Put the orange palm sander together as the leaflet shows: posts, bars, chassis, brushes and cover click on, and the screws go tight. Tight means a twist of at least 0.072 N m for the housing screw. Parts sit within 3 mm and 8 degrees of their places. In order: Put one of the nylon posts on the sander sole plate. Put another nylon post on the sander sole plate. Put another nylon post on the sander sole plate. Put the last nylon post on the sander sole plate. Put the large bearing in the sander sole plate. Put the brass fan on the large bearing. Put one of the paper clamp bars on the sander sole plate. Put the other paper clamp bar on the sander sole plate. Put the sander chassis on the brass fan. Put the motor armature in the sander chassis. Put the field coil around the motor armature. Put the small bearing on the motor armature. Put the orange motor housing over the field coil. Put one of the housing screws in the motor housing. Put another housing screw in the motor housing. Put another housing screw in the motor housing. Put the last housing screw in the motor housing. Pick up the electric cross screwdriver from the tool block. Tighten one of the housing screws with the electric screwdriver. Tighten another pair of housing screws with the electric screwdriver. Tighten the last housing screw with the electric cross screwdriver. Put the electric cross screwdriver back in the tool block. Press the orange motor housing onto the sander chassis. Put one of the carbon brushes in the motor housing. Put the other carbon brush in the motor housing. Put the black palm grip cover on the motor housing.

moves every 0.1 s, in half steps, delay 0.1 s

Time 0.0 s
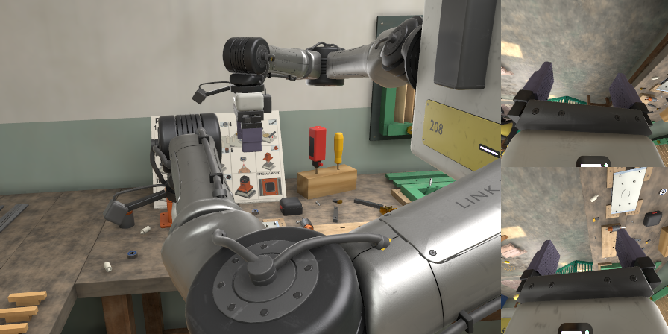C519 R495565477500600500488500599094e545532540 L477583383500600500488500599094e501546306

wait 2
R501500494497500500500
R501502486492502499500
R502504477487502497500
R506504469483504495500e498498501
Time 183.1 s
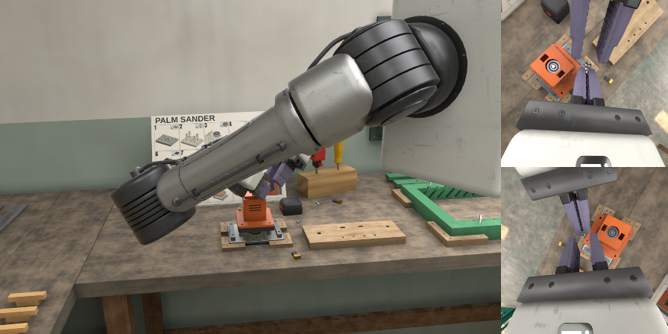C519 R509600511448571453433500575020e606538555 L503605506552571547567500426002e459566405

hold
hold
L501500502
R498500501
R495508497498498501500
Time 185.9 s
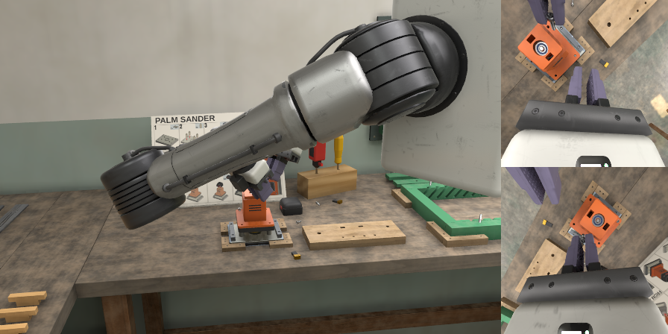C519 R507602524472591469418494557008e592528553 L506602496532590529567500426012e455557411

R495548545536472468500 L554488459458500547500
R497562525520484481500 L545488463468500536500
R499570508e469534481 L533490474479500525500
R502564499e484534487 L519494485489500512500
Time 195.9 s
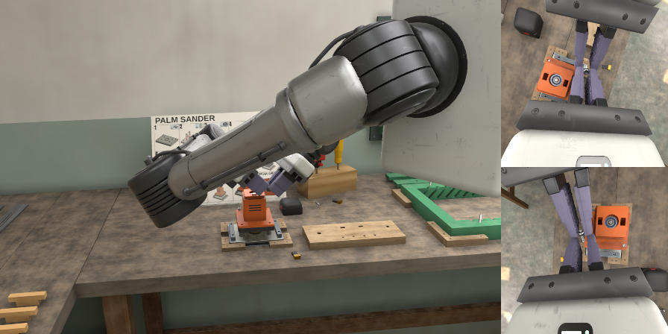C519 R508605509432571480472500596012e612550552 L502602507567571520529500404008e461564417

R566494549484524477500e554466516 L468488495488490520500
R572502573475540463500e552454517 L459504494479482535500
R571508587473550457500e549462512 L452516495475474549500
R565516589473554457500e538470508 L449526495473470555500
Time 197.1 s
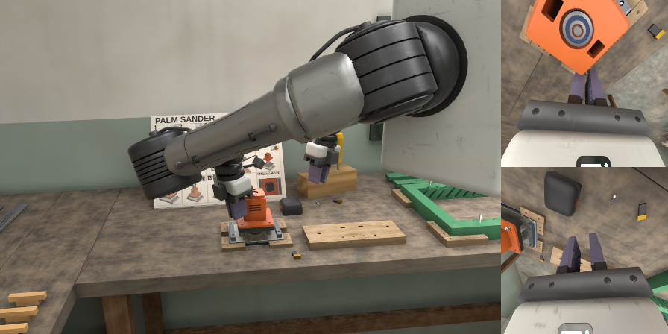C519 R545620558489599496584512553018e624542555 L486622505513599509558500419008e461558423

R516578526505534481500
R506556508504514492500 L500498500
R501530502
hold
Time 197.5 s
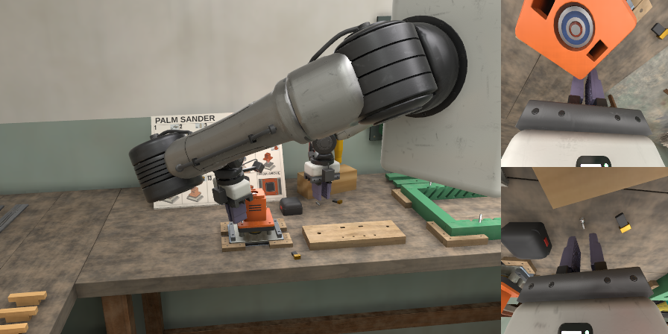C519 R549635563500600500594500534018e619548553 L486622505513599509558500419008e461558423

hold
hold
L499502498
L497504497502500499500
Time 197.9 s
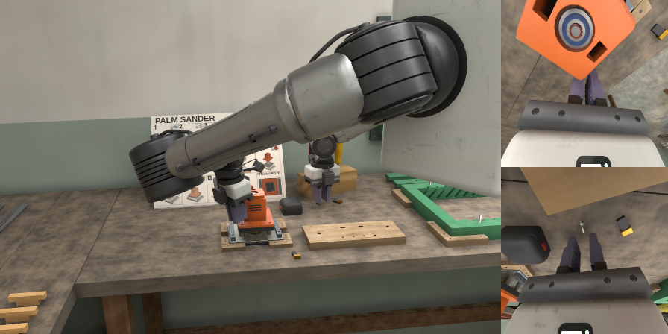C519 R548635563500600500594500534018e618548553 L486622505513599509558500419008e461558423

L497510497
R500500500 L499512498
hold
L501504502
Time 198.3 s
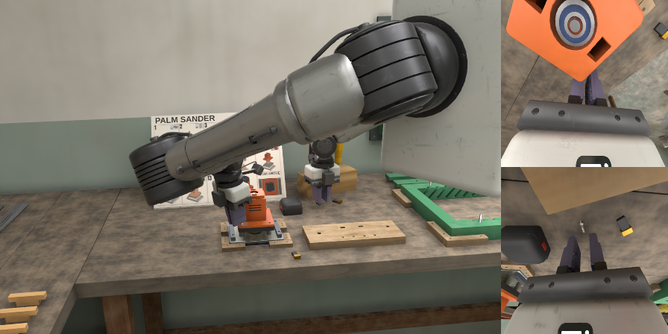C519 R548635563500600500594500534018e619548553 L486624504513599510558500419008e461559422

hold
hold
L502506499
L500512497
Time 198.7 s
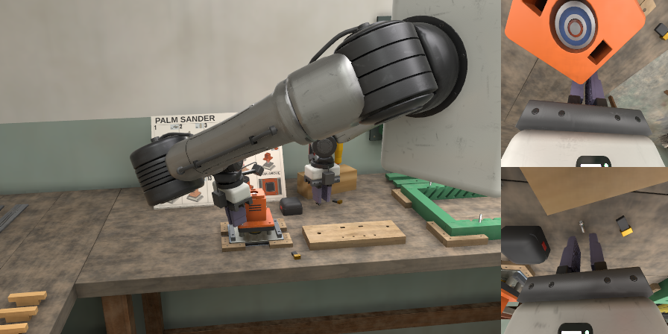C519 R548635563500600500594500534018e619548553 L486625504513599510558500419008e461560423

L499510498
L500504500
hold
hold
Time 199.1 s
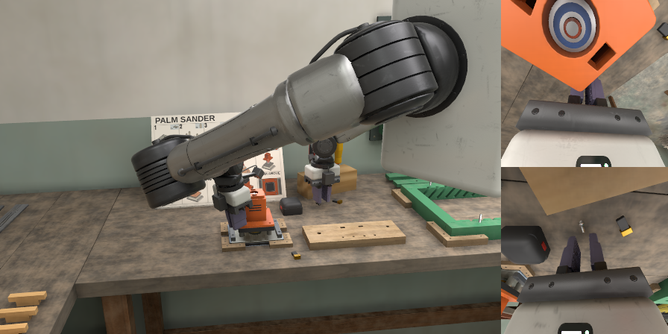C519 R548635563500600500594500534018e619548553 L486626504513599510558500419008e462560423

L500498500500500500510
L500498500500500500507
hold
hold
hold
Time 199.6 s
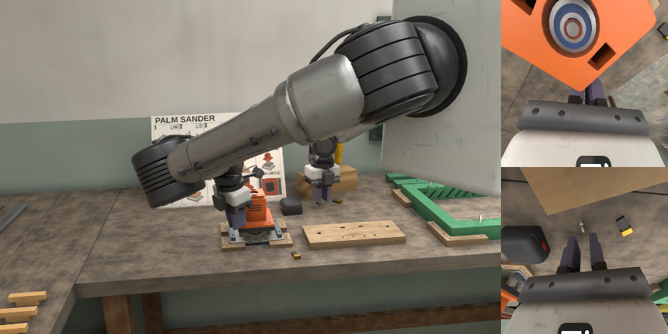C519 R548635563500600500594500534018e619548553 L486626504513599510558500419015e462560423

hold
L500498500
L500480500
L500458500
L498442501
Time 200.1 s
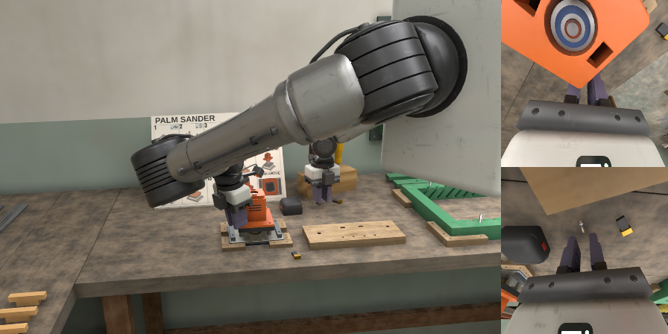C519 R549635563500600500594500534018e619548553 L486623504513599510558500419015e460558422

L499436498500500500485
L502436496e483466498
L508446488498500501500
L525466464497500505500
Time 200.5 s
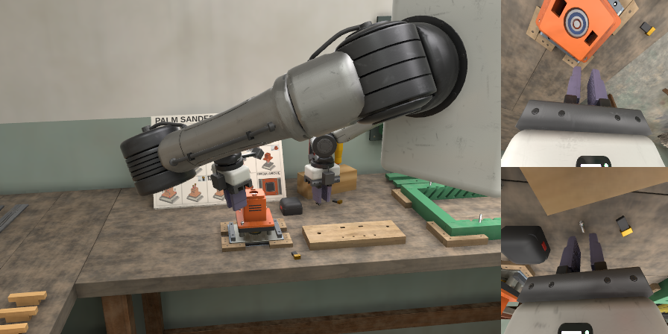C519 R548635563500600500594500534018e618548553 L487608503513599510558501419015e457552421

L545486438494500508500
L560502415490500510500
L565510406492500512500
L565514409492500512500
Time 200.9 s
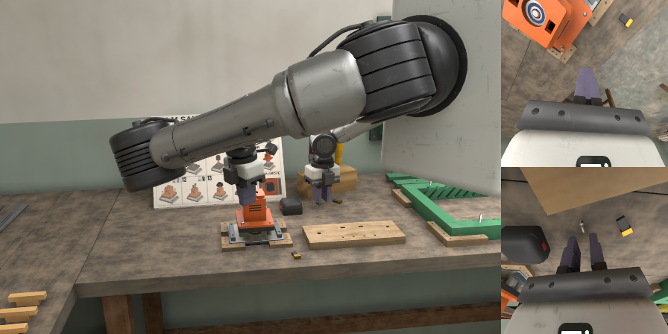C519 R548635563500600500594500534018e618548553 L497607489506600505558501419000e455553415

L560514415492500509500e499512483
L548510435494500505500
L530504458
L515502477498500501500
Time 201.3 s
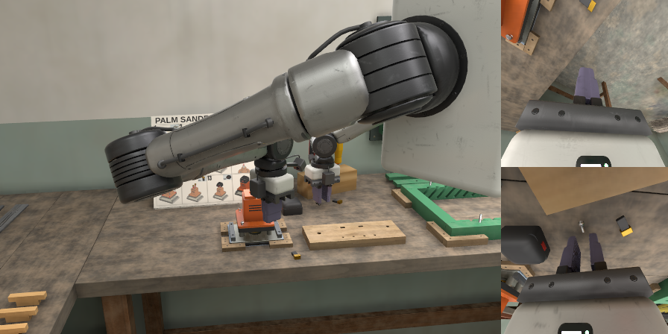C519 R548635563500600500594500534018e618548553 L508609473500600501558501419000e454555411

hold
hold
hold
hold
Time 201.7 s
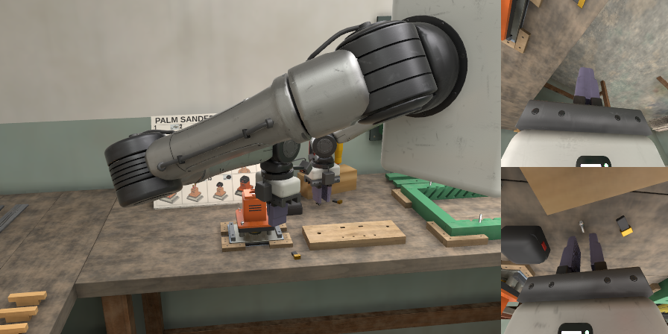C519 R548635563500600500594500534018e619548553 L509609472500600501558501419000e455555411

R480488498
R459474494
R431456491e447482502 L498500501
R414444493
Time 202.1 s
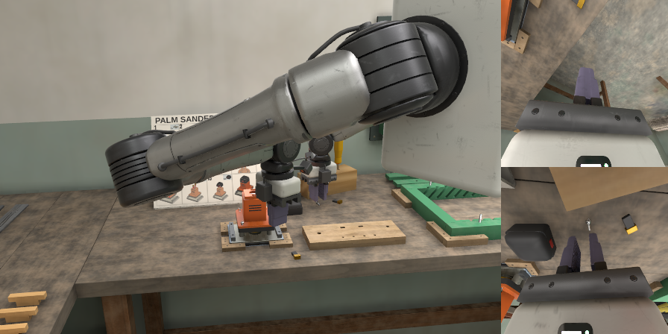C519 R543632562500600500594500534018e612546553 L509609472500600500558500419000e455555411

R403436491
R400434488
R403436489
R412442489
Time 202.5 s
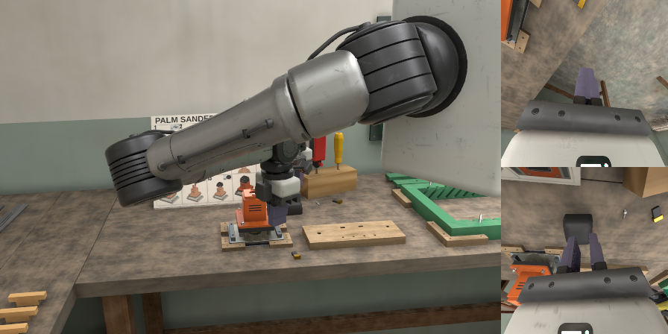C519 R522618560500600500594500534018e596542551 L509609472500600500558500419000e455555411

R433456490
R457472494
R480488498e478486495
Re492492499
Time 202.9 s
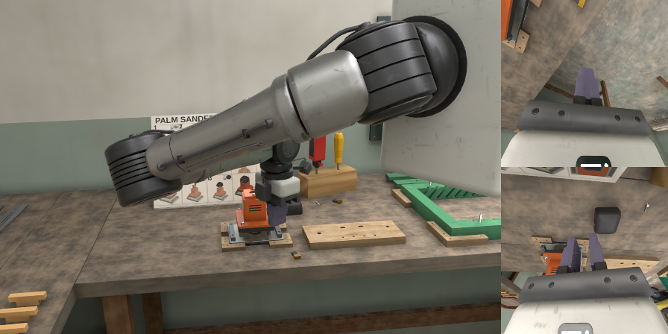C519 R509609558500600500594500534018e586539548 L509609472500600500558500419000e455555411

hold
hold
R524510504
R552520507
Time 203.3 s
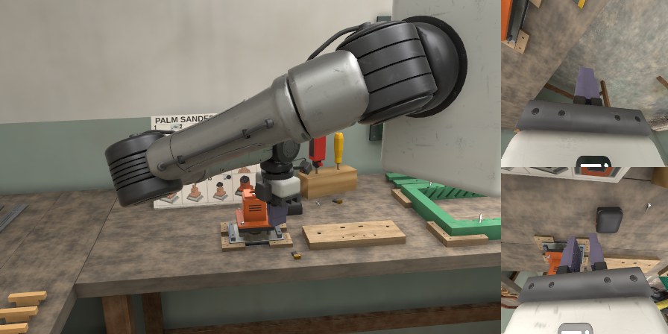C519 R509609558500600500594500535018e588539549 L509609472500600500558500419000e455555411

R588526511
R611528513
R624534516e610502524
R619544514e602502515
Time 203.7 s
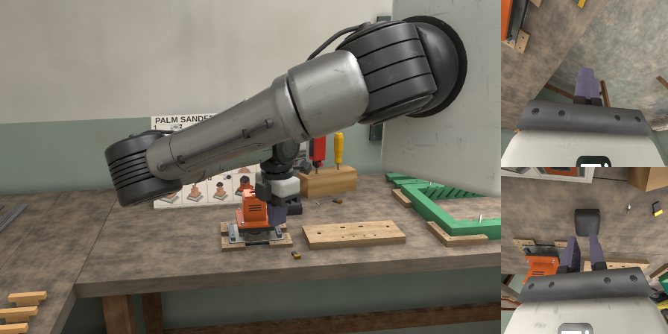C519 R529615561500600501594500534018e608540554 L509609472500600500558500419000e455555411

R598566510
R570582507
R537574501
R511550501
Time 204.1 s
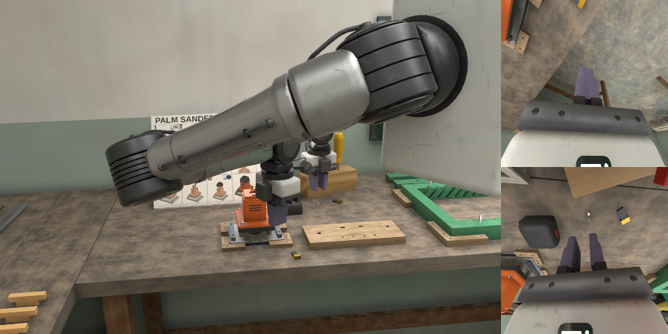C519 R548631563500600500594500534018e619546554 L509609472500600500558500419000e455555411

R498528501
R498512501
hold
hold
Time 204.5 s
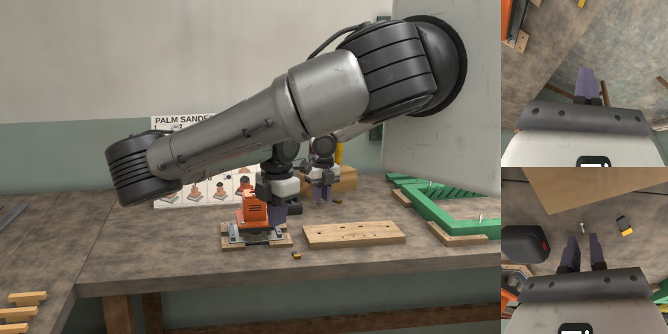C519 R548635563500600500594500534018e619548553 L509609472500600500558500419000e455555411

hold
R500510500500498500500
R501522502
R500524500
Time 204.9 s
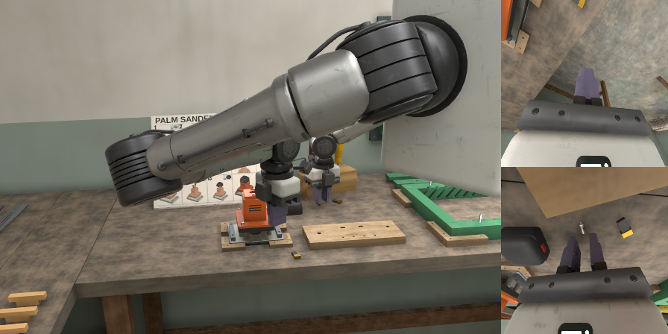C519 R549638563500600500594500535018e618550553 L509609472500600500558501419000e455555411

R498518501
R498512501
R501508502500500500482
hold
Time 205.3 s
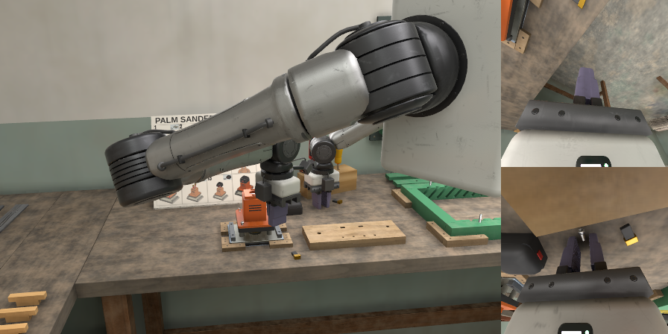C519 R548641564500600500594500535018e617551552 L509609472500600500558500419000e455555411

hold
hold
hold
hold
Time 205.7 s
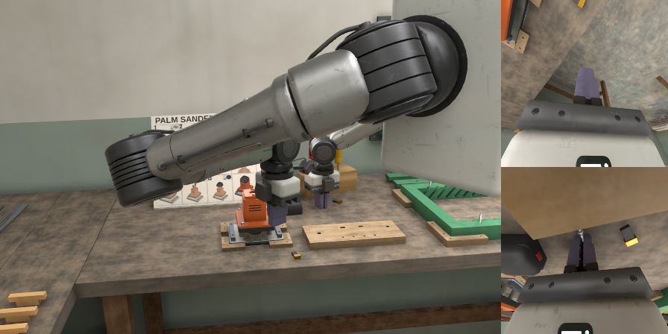C519 R548641564500600500594500535002e617551552 L509609472500600500558500419000e455555411

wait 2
R499474498498496501500e506480508 L497484518508498488520
R496446495497488503500 L493466536519496476500
R489420483493468511500 L489450550532492461500
R480410462487446519500 L490442557542490448500
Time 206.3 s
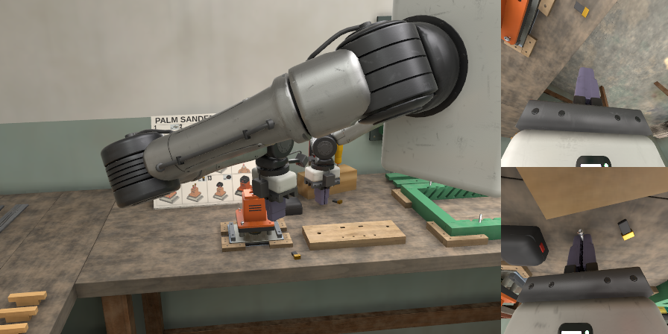C519 R548633563498600499591502542002e621546554 L509604477512599510560501420000e453554406

R471420446486434524500 L491440559546490442500
R465440435489430527500e515480506 L494446559544490446500
R462458428492430532500e510490502 L499468550534492457500
R461468426494432533500 L509496536523496471500
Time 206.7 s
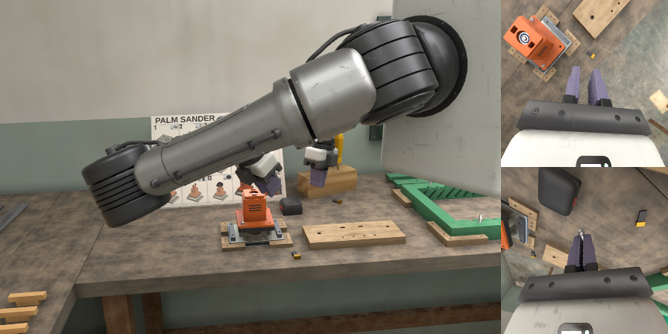C519 R541617551483598485558522578002e625541556 L507592489546579541566501425020e452558395

R461474423498432535500 L517522527511498486500
R460478422500434538500 L519532520
R458482420503434542500 L514524511
R456482417504436543500
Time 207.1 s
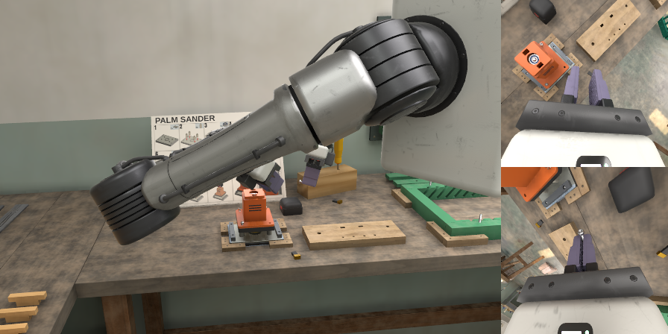C519 R533612534468591472506531595002e624544555 L510597495552571547567500426020e455563397

R453482414508440545500e482520494 L500500500
R454478411511442548500e477520493
R453476407511446548500e471522493
R453472407511450545500 L500500500
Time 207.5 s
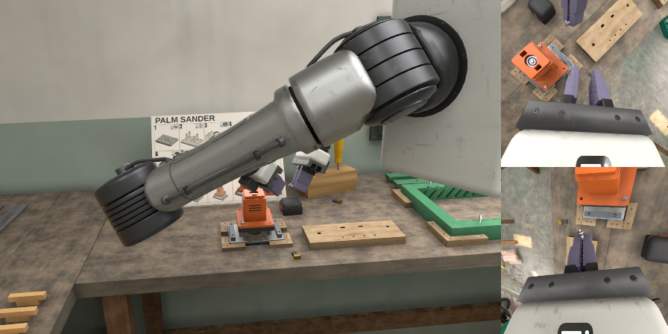C519 R523607515455579460455518587002e619549553 L510597495552571548567500426020e455563398

R462474428509464534500
R475480453506480521500
R488490476503492510500
R497496490501496504500
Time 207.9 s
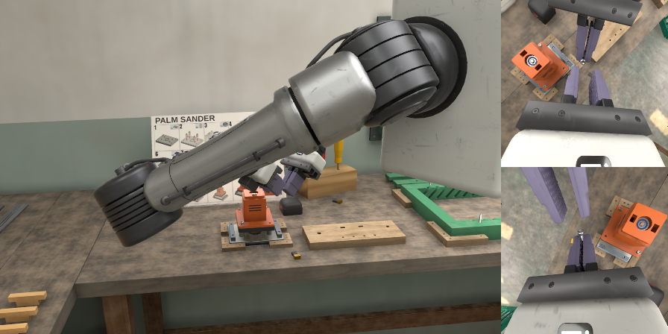C519 R516603501448571453433501575002e614551552 L510597495552571547567500426020e455563397

R499498496
hold
hold
hold
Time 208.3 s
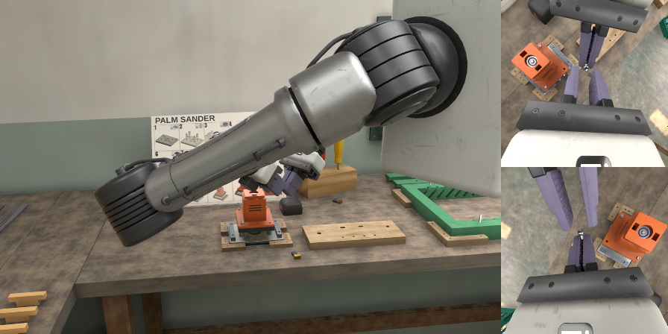C519 R516602500448571452433500574002e614551552 L510597495552571547567500426020e455563397

L505510503
L508518506
R501500502 L508514506
L504508502500498503480
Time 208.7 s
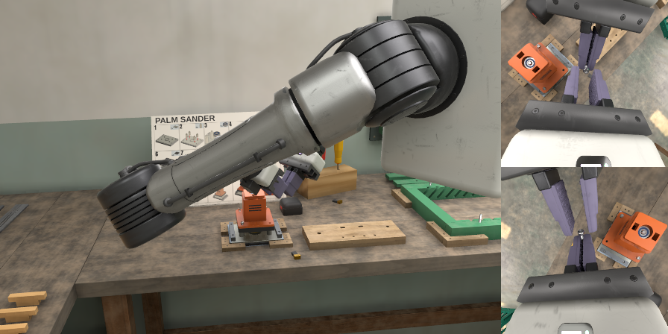C519 R516602500448571452433500574002e614551552 L512599496552571547567500426020e456565399

hold
L500502500500500500500
hold
hold
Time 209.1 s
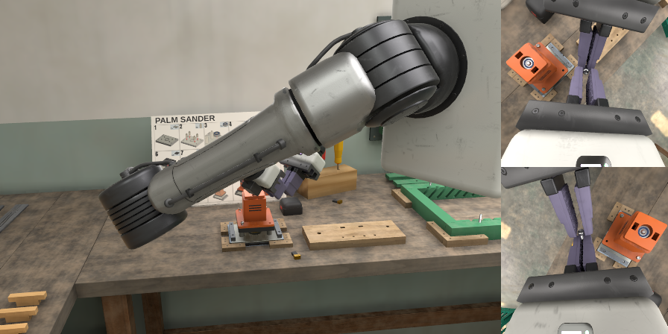C519 R516602500448571452433500574002e614551552 L512600496551571548568501426008e456565399

hold
R500500500500500500510
hold
hold
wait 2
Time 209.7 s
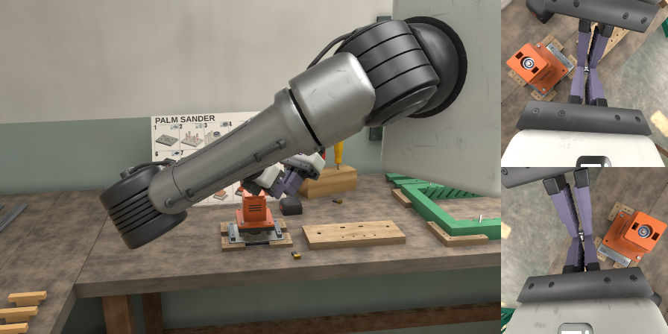C519 R516602500448571452433500574012e614551552 L512600496551571548568501426008e456565399

hold
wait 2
R515494516500504497500 L495488494498498501500
R533486535499508493540 L489480493494496502500
R545476564494520479540 L488486502484484503500
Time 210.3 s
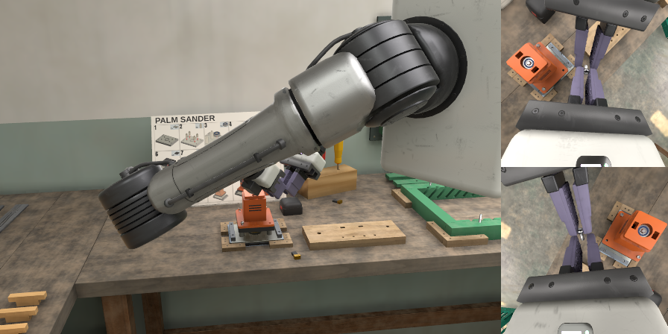C519 R518601503448572453434501575012e618549553 L511598495550572548568500427008e455563398

R546468589489534465540e547448516 L493498513471472506500e499482537
R545462603489544458540e539440517 L493508523461462509500e504482559
R541460608489550455539e534444513 L493516529458452511500
R539460608490554456500e526450510 L493520526459446516500
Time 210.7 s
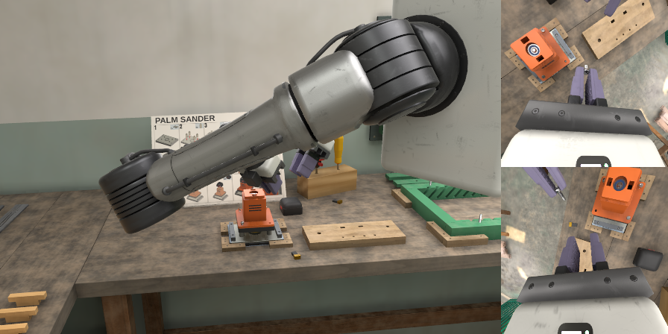C519 R528594522456581461459521589030e627538556 L509599499537584539583489446008e456560409

R538462603492556458500e519452508 L495520522461444519500
R534466602494556458500e511454507 L495526522467444519500
R531466601497558461500 L495530519470444520500
R531466601501560463500 L496532514477452519500
